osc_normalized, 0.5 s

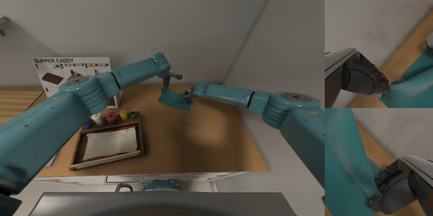R 630 -167 818, 2 0 -100, 100 1 2, 24, tips 15 27 124, 21 66 125, 4 66 125. L 652 -23 929, 1 0 -100, -99 15 -1, 0, tips 16 -38 126, 22 -50 126, 3 -45 125. Base. Head 0 52. Camera 143 0 1358, 62 0 -79, 0 -100 0

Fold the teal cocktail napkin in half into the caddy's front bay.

[-0.009, 0.001, -0.027, -0.001, -0.094, 0.001, 0.50, 0.000, 0.000, 0.000, 0.000, 0.000, 0.000, 0.000, 0.000, 0.000, 0.000, 0.000, 0.000, 0.000, 0.000, 0.000, 1.00, 0.000, 0.000, 0.000, 0.000, 0.000, 0.000, 0.000, 0.000, 0.000, 0.000, 0.000, 0.000, 0.000, 0.000]
